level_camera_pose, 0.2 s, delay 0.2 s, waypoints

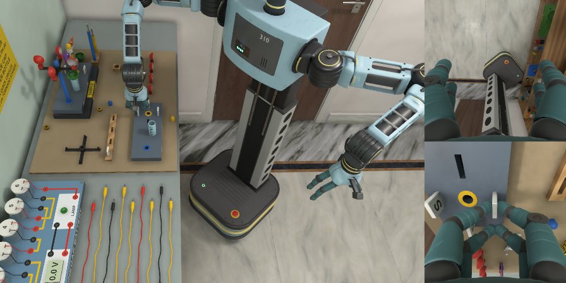R -211 1076 994, -2 98 20, -100 0 -9, 0, tips 19 -9 130, 19 8 131, -19 5 130, -19 -5 130. L 442 901 533, 0 100 0, -100 0 -10, 112, tips 19 66 131, 19 -66 131, -19 -66 131, -19 66 131. Base. Camera 1139, 7 79 61, 100 -8 0
R447769498498598520400500491000t500500500i500500500m500500500r500500500 L611725383500600500400500490112t500500500i500500500m500500500r500500500 B500500500

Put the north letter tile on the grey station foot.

R447769498499598521400500493021t500488500i500513500m500512500r500488500 L610725383500600500400500491112
